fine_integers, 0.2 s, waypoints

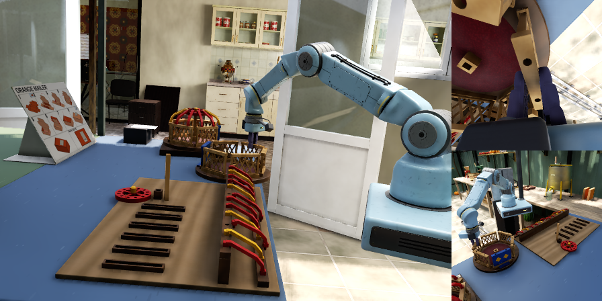R 628 -347 97, -1 0 -100, -34 -94 0, 14. Base. Camera 188 1093 393, 35 -91 -21, -93 -37 7
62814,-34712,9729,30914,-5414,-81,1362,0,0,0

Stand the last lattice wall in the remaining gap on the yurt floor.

62816,-34704,9746,30929,-5291,43,2180,-16,-6,3
